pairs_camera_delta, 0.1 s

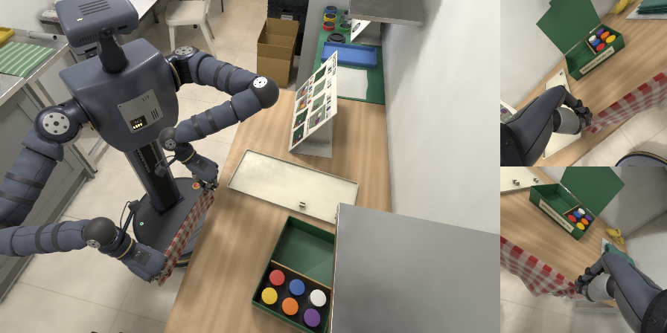R -260 294 830, -1 59 81, 93 31 -22, 0, tips 13 38 125, 24 46 124, 5 48 125, -10 43 56, -22 41 51. L -149 75 991, -1 59 81, -93 -31 21, 0, tips 15 -39 125, 24 -50 126, 6 -50 126, -11 -43 55, -22 -42 51. Base. Camera 1002, 0 -59 -81

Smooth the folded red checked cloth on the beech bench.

R: position x=+17 y=+15 z=+9 grip=+1 thumb thumb_x=+6 thumb_y=+32 thumb_z=-15 index index_x=-5 index_y=-12 index_z=-6 middle middle_x=+0 middle_y=-13 middle_z=-8 ring ring_x=+0 ring_y=+0 ring_z=+0 little little_x=+0 little_y=+0 little_z=+0 | L: position x=+17 y=+15 z=+9 thumb thumb_x=+4 thumb_y=-32 thumb_z=-15 index index_x=-5 index_y=+15 index_z=-7 middle middle_x=-2 middle_y=+14 middle_z=-8 ring ring_x=+0 ring_y=+0 ring_z=+0 little little_x=+0 little_y=+0 little_z=+0 | base forward=+0 left=+0 turn_left=+0.0
